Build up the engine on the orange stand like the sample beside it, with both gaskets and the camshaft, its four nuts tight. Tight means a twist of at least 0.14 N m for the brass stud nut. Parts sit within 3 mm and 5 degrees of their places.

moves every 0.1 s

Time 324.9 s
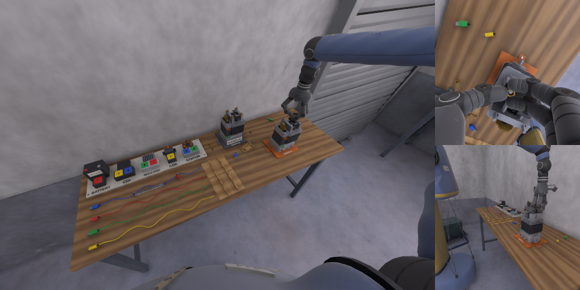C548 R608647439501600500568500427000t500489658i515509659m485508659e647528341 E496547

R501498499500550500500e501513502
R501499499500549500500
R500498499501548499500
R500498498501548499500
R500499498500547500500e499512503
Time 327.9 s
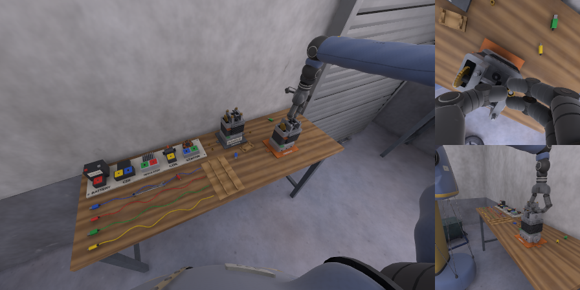C548 R608647438500600501564500577000t500489658i515509659m485508659e652542339 E496547

Re496495503
R498497500t500500499i500502500m500502500
R499496500t500494500i500507500m500508500
R499496501500497500500t500491501i500510501m500510501
R500495500500485500500t500491501i500509501m500510501e495495504
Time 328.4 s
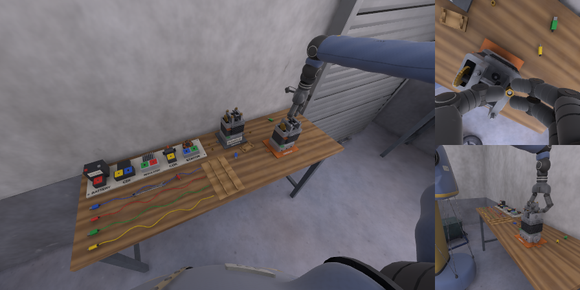C548 R608646438500600501560500580011t500483658i515516660m485516660e652540340 E496547

R500496498500472500500t500495501m500506501e495494504
R499495499500462500500t500498500i500502500m500502500e496492502
R500496499500455500500
R500496499500452500500
R500497499500452500500e495493503
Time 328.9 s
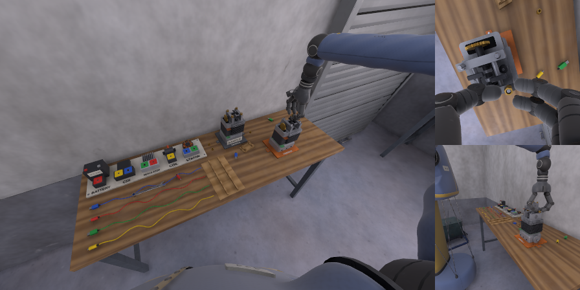C548 R609645438500600500494500600018t500479659i515519660m485519660e651535340 E496547

R500499499500452500500
R500498499500452500500
R500498499500452500500e493492505
R500498499500452500500
R499497499500452500500e492491505
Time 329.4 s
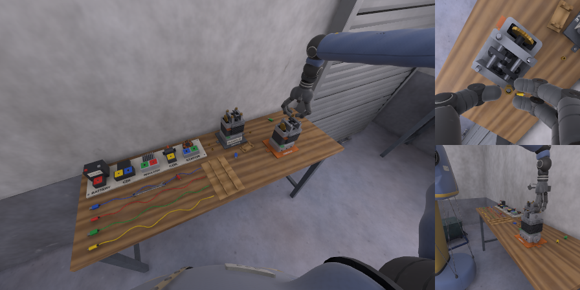C548 R610645438500600500412500548018t500479659i515519660m485519660e649529340 E496547

R499499499500452500500
R499498500500452500500e491490505
R499498500500451500500
R499498500500451500500
R498498500500452500500e490490505
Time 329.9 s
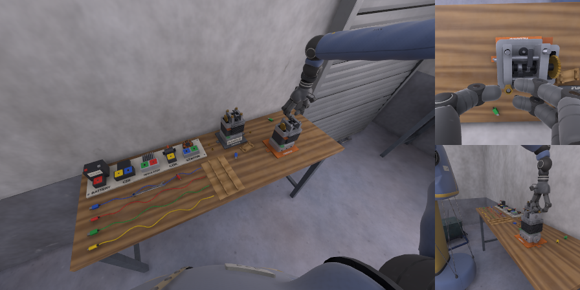C548 R610645439500600500409500458018t500479659i515519660m485519660e645523341 E496547

R498498499500451500500
R498497500500450500500
R499498499500450500500e489489505
R499498499500451500500
R498497499500450500500
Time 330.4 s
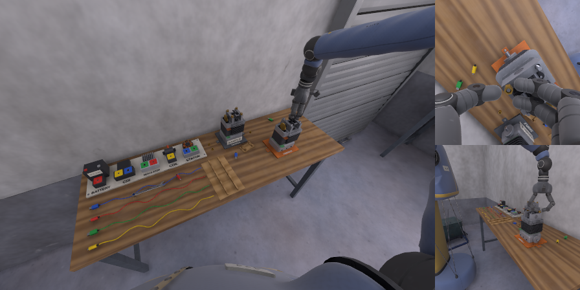C548 R609645439501600500482500402018t500479659i515519660m485519660e641514342 E496547

R498498499501449500500e489487504
R498498498500450500500
R498498498500453500500
R498499499500455500500
R498499498500455500500e496501503
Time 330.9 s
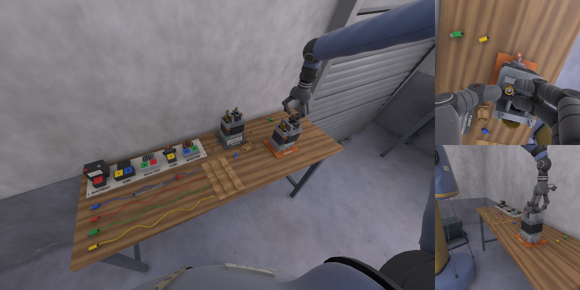C548 R608645439501600500567500426018t500479659i515519660m485519660e635506343 E496547

R499499498500454500500e501506501
R500500497500458501500e506512501
R498499498500465501500e510519501
R499499498500478500500e507517502
hold
